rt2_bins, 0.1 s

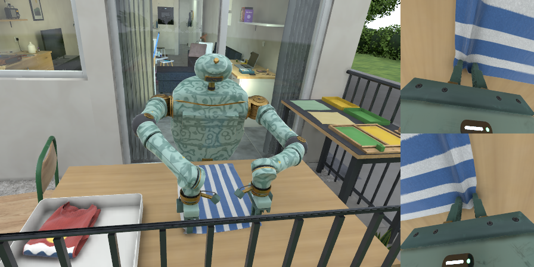R 651 -108 794, 0 -1 -100, 100 8 0, 25. L 614 139 794, 0 0 -100, -100 -8 0, 21. Base. Camera 1290 -133 1461, -90 7 -43, 6 100 4

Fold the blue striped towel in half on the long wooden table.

0 127 128 128 128 128 128 202 128 128 128 128 128 128 210 128 128 128
